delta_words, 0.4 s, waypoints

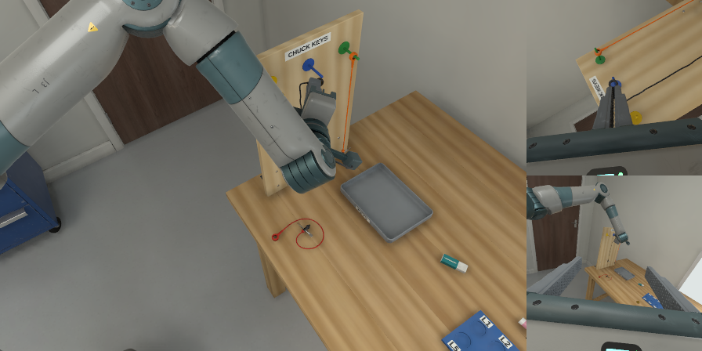R -199 410 -215, 25 15 96, 97 -9 -24, 128. L 53 544 627, 11 21 97, -35 92 -16, 4. Camera 1781, -8 80 59, 100 10 0

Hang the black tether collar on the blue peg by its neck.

R right 0 tipaway 0 L right 15 down 8 away 19 ccw 2 close 4
